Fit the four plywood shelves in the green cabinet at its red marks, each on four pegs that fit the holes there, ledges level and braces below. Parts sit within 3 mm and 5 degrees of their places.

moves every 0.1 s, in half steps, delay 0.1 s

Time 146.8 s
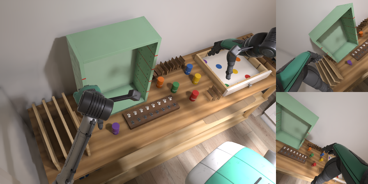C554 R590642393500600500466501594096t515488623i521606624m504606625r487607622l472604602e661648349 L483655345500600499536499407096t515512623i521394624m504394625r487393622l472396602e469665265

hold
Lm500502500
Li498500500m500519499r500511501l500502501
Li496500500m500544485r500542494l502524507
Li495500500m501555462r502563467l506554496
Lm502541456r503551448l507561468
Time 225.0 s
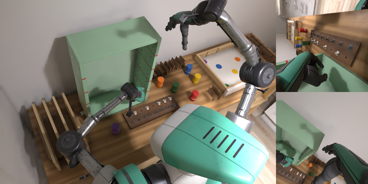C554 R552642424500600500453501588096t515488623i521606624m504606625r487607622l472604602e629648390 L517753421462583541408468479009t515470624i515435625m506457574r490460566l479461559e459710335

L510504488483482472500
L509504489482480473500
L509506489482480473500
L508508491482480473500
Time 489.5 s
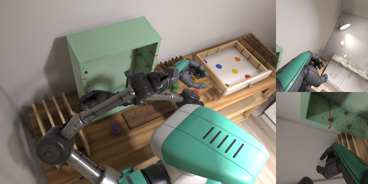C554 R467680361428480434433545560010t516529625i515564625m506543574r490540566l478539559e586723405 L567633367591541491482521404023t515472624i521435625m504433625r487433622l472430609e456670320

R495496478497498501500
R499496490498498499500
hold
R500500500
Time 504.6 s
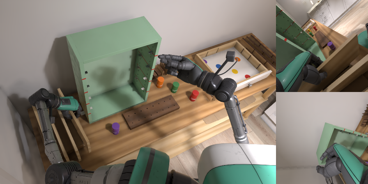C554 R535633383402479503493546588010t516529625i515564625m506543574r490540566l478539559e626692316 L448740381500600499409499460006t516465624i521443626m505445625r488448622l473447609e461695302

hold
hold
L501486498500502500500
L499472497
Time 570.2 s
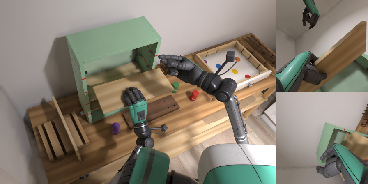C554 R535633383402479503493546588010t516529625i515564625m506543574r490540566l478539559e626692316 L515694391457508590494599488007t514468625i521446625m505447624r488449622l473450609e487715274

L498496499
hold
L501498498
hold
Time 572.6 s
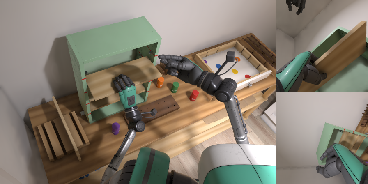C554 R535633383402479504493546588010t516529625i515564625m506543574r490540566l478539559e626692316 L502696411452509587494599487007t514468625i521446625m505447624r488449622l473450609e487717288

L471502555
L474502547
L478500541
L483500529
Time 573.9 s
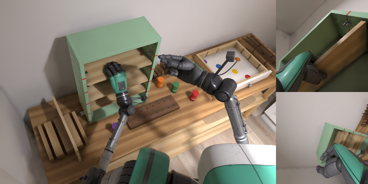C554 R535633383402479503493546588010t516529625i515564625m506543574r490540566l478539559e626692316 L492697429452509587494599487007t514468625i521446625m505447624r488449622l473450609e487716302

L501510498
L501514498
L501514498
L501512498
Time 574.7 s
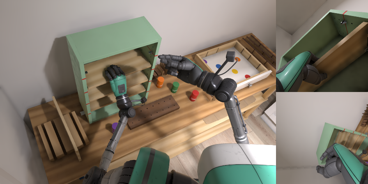C554 R535633383402479503493546588010t516529625i515564625m506543574r490540566l478539559e626692316 L493703428452508588496599489007t514469625i520447625m504447624r488449621l472450609e488716303

L495498497500500500500i499513495m501503498r500503499
L497502498499500502500
L498504499498500503500
L498504499
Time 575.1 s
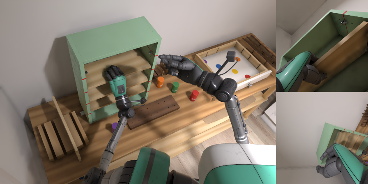C554 R536633383402479503493546588010t516529625i515564625m506543574r490540566l478539559e626692316 L492703428453508588495599488006t515468625i520447626m504447624r488449622l472450609e487716302

L500506500499500502500
L502506501
hold
hold
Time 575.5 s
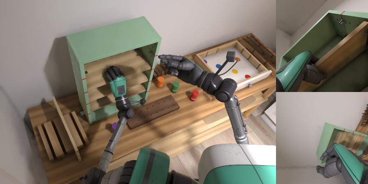C554 R535633383402479503493546588010t516529625i515564625m506543574r490540566l478539559e626692316 L492704428452508588493599488006t515468625i519446626m505447624r488449621l472450609e487716302

hold
L500498500500500500500
Lt502475491r500504498
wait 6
Lt501482494i500510496m500503499r501503499
Lt500495499i500503499m500501500r500501500
Lt500501500i500499500m500499500r500499500l500499500
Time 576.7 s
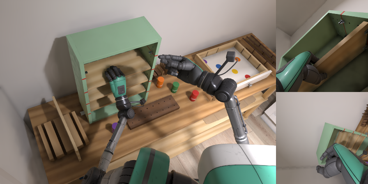C554 R535633383402479503493546588010t516529625i515564625m506543574r490540566l478539559e626692316 L492704428452508588493599488007t515468625i519446626m504447624r488449621l472450609e487716302

L500500500t500501500i500498500m500498500r500498500l500498500
Lt500501500i500498500m500497500r500497500l500497500
Lt500501500i500497500m500497500r500497500l500497500
Lt500504499i500492499m500493500r500492500l500492500
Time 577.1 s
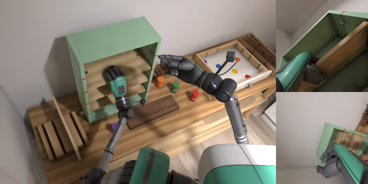C554 R535633383402479503493546588010t516529625i515564625m506543574r490540566l478539559e626692316 L492704428452508588493599488012t515471626i519444626m504444624r487447622l472447609e487716302

Lt500506499i500489500m500490501r500491499l500488500
Lt501503499i501491500r500491500
Lt501500500i501496500r500492500l500491500
Ll500494500
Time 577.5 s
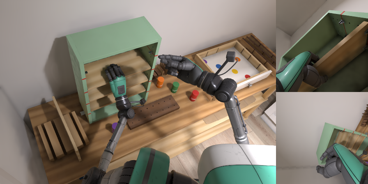C554 R535633383402479503493546588010t516529625i515564625m506543574r490540566l478539559e626692316 L492704428452508588493599488026t515475625i520433626m504435625r487437621l472436609e487716302

Li501500500
L502500497m500499500
L506502487
L513502473
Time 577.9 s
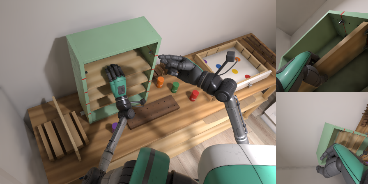C554 R535633383402479503493546588010t516529625i515564625m506543574r490540566l478539559e626692316 L493704427452508588493599488025t515474625i521433625m504433625r487433621l473431609e487716302

L524500453
L534498438
L535498432
L534500434
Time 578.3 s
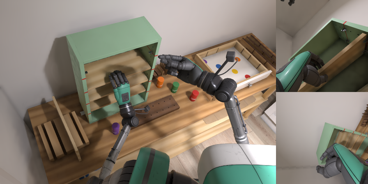C554 R535633383402479503493546588010t516529625i515564625m506543574r490540566l478539559e626692316 L498704417452508588494599487026t515474625i521433625m504433625r487433621l472431609e487717294

L533500436
L527500441504500501500e492494458
L504498450519504503500
L484492458532508507500
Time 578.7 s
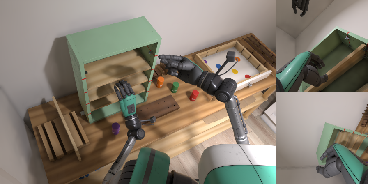C554 R536633383402479503493546588010t516529625i515564625m506543574r490540566l478539559e626692316 L504704403453506588493599490026t515474625i521433625m504433625r487433621l473431609e487717283

L474492466535512509500
L473490472534514510500
L474492478533516512500
L476492479532516514500
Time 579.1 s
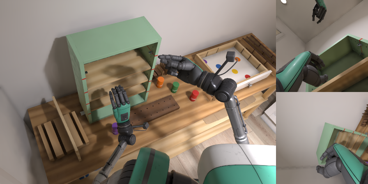C554 R535633383402479503493546588010t516529625i515564625m506543574r490540566l478539559e626692316 L499701396462480590487598516026t515474625i521433625m504433625r487433621l472431609e479713283

L477492480529518517500
L478494483528520519500
L481496485527520518500
L487498487525522517500
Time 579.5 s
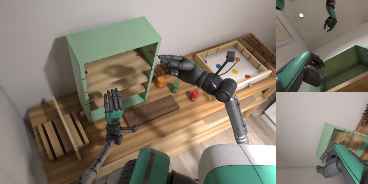C554 R535633383402479503493546588010t516529625i515564625m506543574r490540566l478539559e626692316 L495699391479457588479590539026t515474625i521433625m504433625r487433621l472431609e472708287

L492500490521524519500
L496502492518524519500
L500504493515526522500
L506506494512526525500
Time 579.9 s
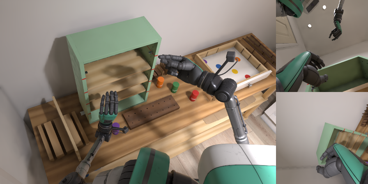C554 R535633383402479503493546588010t516529625i515564625m506543574r490540566l478539559e626692316 L495699389502442582476579556026t515474625i521433625m504433625r487433621l472431609e469705293

L510506499507526526500
L513508502502526526500e480474530
L515510503498524528500
L519512503496524528500
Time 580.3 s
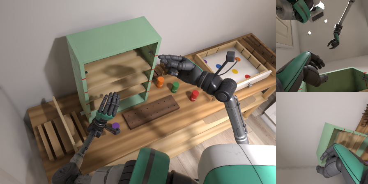C554 R535633383402479503493546588010t516529625i515564625m506543574r490540566l478539559e626692316 L498701388529442576474572565026t515474625i521433625m504433625r487433621l472431609e465701300

L522512500495524530500
L521514497495524530500
L521514494495524530500
L520514492493522529500
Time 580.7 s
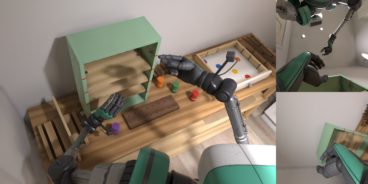C554 R535633383402479503493546588010t516529625i515564625m506543574r490540566l478539559e626692316 L503704388554454571470568567026t515474625i521433625m504433625r487433621l472431609e462695305

L517514492492522531500
L512516493490522529500
L505516496487518530500
L498518499485514531500
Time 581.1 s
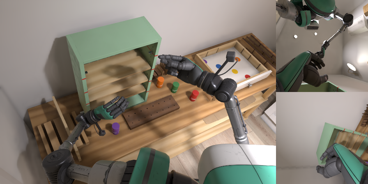C554 R535633383402479503493546588010t516529625i515564625m506543574r490540566l478539559e626692316 L507708386573473563467566568026t515474625i521433625m504433625r487433621l472431609e458689308

L491520499482512531500
L482522498477510531500
L477522499476508529500
L474524500477506528500
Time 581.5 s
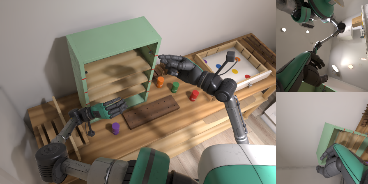C554 R535633383402479503493546588010t516529625i515564625m506543574r490540566l478539559e626692316 L504714386581500558457567561026t515474625i521433625m504433625r487433621l472431609e454680309

L471524497477506528500
L466524497474506528500
L458522494474506528500
L452522492473504526500
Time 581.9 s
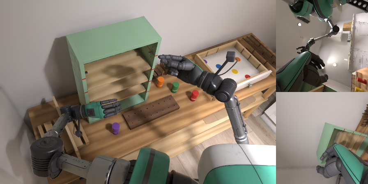C554 R535633383402479503493546588010t516529625i515564625m506543574r490540566l478539559e626692316 L497720385581527552445567551026t515474625i521433625m504433625r487433621l472431609e451672311

L447522489473500526500
L442520486472496525500
L439516486472494525500
L439516486472494525500
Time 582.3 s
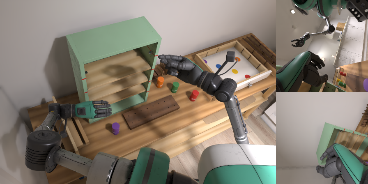C554 R535633383402479503493546588010t516529625i515564625m506543574r490540566l478539559e626692316 L485726382573552544433564536026t515474625i521433625m504433625r487433621l472431609e449663313

L444514487472496525500
L447510489470496523500
L447504494471498526500
L446500498472500527500
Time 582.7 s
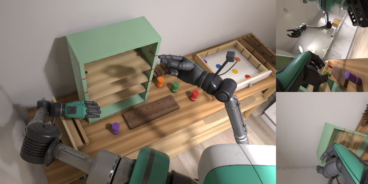C554 R535633383402479503493546588010t516529625i515564625m506543574r490540566l478539559e626692316 L472729379560573533420557520026t515474625i521433625m504433625r487433621l472431609e449655315

L442494500474500528500
L442490500475496527500
L445490500475492527500
L448494499475488527500
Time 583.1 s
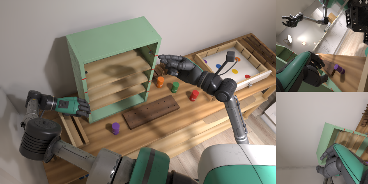C554 R535633383402479503493546588010t516529625i515564625m506543574r490540566l478539559e626692316 L458728378543588518410543509026t515474625i521433625m504433625r487433621l472431609e450651316

L452496500476484525500
L457498500477482523500
L461500501480478523500
L466500501483476522500
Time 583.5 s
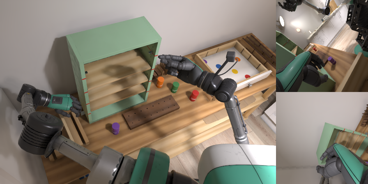C554 R535633383402479503493546588010t516529625i515564625m506543574r490540566l478539559e626692316 L447728378525597505404525491026t515474625i521433625m504433625r487433621l472431609e451646318

L468498501483474522500
L470498502486472522500
L471500505490472522500
L476508503494476520500
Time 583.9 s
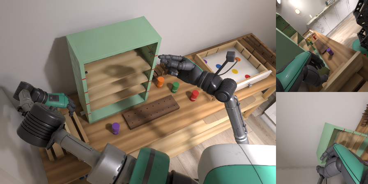C554 R535633383402479503493546588010t516529625i515564625m506543574r490540566l478539559e626692316 L440728378508600498405507469026t515474625i521433625m504433625r487433621l472431609e453638320

L488526499500484514500
L499540494504492508500
L506538492
L507526493503502499500
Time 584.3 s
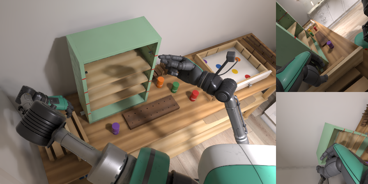C554 R535633383402479503493546588010t516529625i515564625m506543574r490540566l478539559e626692316 L437734377499600498409499459026t515474625i521433625m504433625r487433621l472431609e453635320

L505514496
hold
hold
hold
L495498497
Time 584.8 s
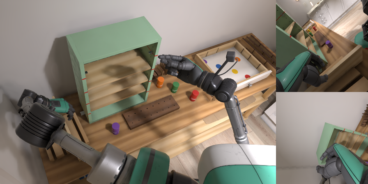C554 R535633383402479503493546588010t516529625i515564625m506543574r490540566l478539559e626692316 L438737377500600499408499460026t515474625i521433625m504433625r487433621l472431609e452637320

L490500493502500501500
L492510494
L498520496
L501536498
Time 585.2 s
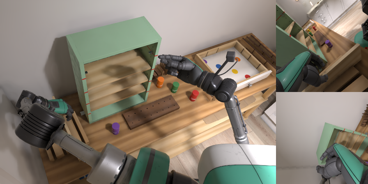C554 R535633383402479503493546588010t516529625i515564625m506543574r490540566l478539559e626692316 L436738376499600500408499460026t515474625i521433625m504433625r487433621l472431609e452637319

L500546500
L499546502
L499538502
L500526500
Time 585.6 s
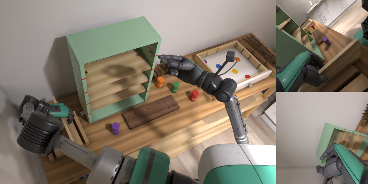C554 R535633383402479503493546588010t516529625i515564625m506543574r490540566l478539559e626692316 L436747376499600499408499460026t515474625i521433625m504433625r487433621l472431609e450646318

L500516500
hold
L500500500
hold
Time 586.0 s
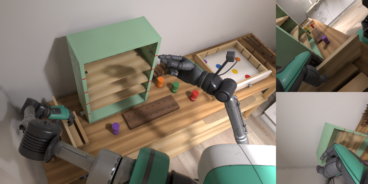C554 R535633383402479503493546588010t516529625i515564625m506543574r490540566l478539559e626692316 L436751376499600499408499460026t515474625i521433625m504433625r487433621l472431609e449652316

hold
Lt500493500i500505500m500504501r500504500l500505500
hold
Lt500493500i500506500m500505500r500504500l500505500
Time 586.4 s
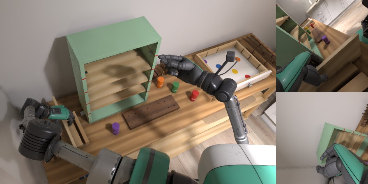C554 R535633383402479503493546588010t516529625i515564625m506543574r490540566l478539559e626692316 L436751376499600499408499460020t515471625i521435626m504435626r487434621l472433609e449652316

Lt500494500i500506500m500506500r500504500l500505500
Lt500494500i500506500m500506500r500504500l500505500
Lt500496500m500506500r500504500l500505500
Lt499499499i500501499m500506499r500504500l500505500
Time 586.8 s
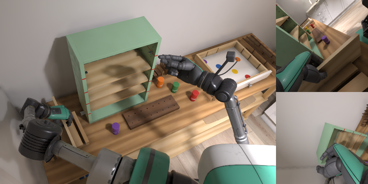C554 R535633383402479503493546588010t516529625i515564625m506543574r490540566l478539559e626692316 L436751376499600499408499460009t516465625i521440626m504442626r487440621l472440609e449652316

Lt500493498i500505499m500502499r500507500l500507500
Lt501484494i499509497m500502498r500508500l500505500
Lt502476491i499512496m500504497
Lt502475490i499514495m500506497r501503499
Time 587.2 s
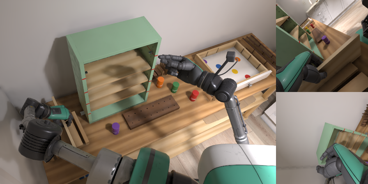C554 R535633383402479503493546588010t516529625i515564625m506543574r490540566l478539559e626692316 L436751376499600499408499460007t516464625i521441626m504443626r487446622l472446609e449652316

Lr501505498
L500496500
L501488498r500504498
L502476501
L502462501
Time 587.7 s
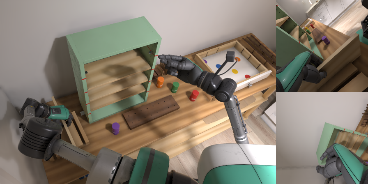C554 R535633383402479503493546588010t516529625i515564625m506543574r490540566l478539559e626692316 L436750375499600499408499461006t516464625i521442626m504443625r487446622l472447609e450650317

L502452501
L500446500
L501458498
L501478498
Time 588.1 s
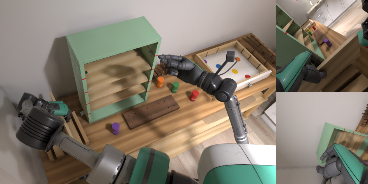C554 R535633383402479503493546588010t516529625i515564625m506543574r490540566l478539559e626692316 L436740376499600500408499460006t516464625i521441626m504443625r487446622l472447609e452640319

hold
hold
hold
hold
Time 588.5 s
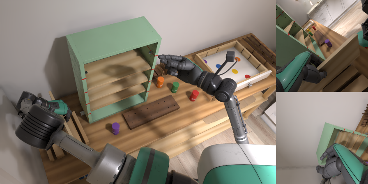C554 R535633383402479503493546588010t516529625i515564625m506543574r490540566l478539559e626692316 L436739376499600500408499460006t516464625i521441626m504443625r487446622l472447609e452638320

L502486501499498502500
L499474502
L502456501t501477491m500505498r501504498
L511444495497500501500
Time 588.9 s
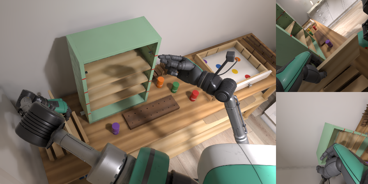C554 R535633383402479503493546588010t516529625i515564625m506543574r490540566l478539559e626692316 L436736376499600499409498460006t516464625i521441626m504443625r487446622l472447609e453636320

L535446475495500497500
L560458456493500493500
L576470443492500490500
L582480437493502488500e523442484
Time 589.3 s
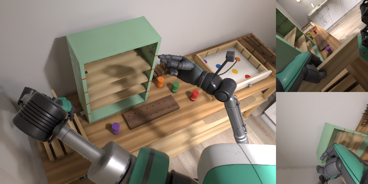C554 R535633383402479503493546588010t516529625i515564625m506543574r490540566l478539559e626692316 L445726370502600495409500459006t516464625i521441626m504443625r487447621l472447609e456623318

L587488438496502488500
L589494441496500488500
L592496448498500489500
L596496453499502487500
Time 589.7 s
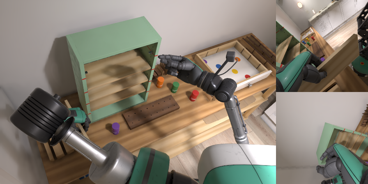C554 R535633383402479503493546588010t516529625i515564625m506543574r490540566l478539559e626692316 L464724357510599493409506460006t516464625i521441626m504443625r487447621l472447609e460612314

L597496461501504488500
L600498472505504489500t500477491i499515494m501504498r501503499
L602498491509504489500
L603496508513504492500
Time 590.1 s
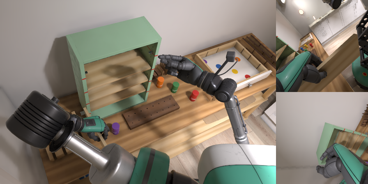C554 R535633383402479503493546588010t516529625i515564625m506543574r490540566l478539559e626692316 L486724350518598495409514462006t516464625i521441626m504443625r488446621l472447609e461608309

L599496527515504491500
L596498540517502492500
L592502549519500493500
L590504552519498493500
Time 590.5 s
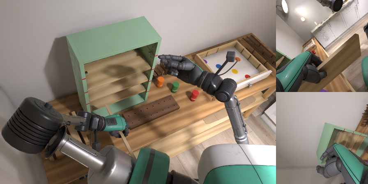C554 R535633383402479503493546588010t516529625i515564625m506543574r490540566l478539559e626692316 L508725357523597505409523466006t516464625i522442626m505443625r488446622l472447609e458612308

L590510552516494494500
L589514550514492493500
L591516548513490494500
L592518546515488496500
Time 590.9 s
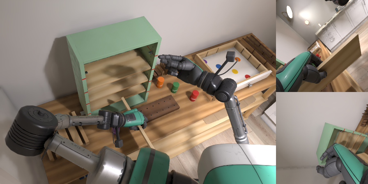C554 R535633383402479503493546588010t516529625i515564625m506543574r490540566l478539559e626692316 L528728368527595517411531466006t516464625i522442626m505443625r488446622l472447609e452628312

L591516543517484497500
L593512545518482498500r500505498
L597508542522480500500
L594502543526478500500e536636521
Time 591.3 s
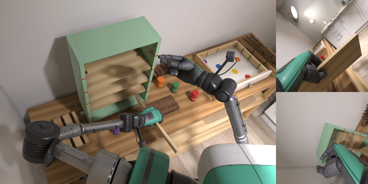C554 R535633383402479503493546588010t516529625i515564625m506543574r490540566l478539559e626692316 L548732377525592531416536460006t516464625i522442626m505443625r487446622l472447609e449655316

L578494537531476501500e543624511
L561490531531474501500
L543486521529474500500
L533482515529472500500
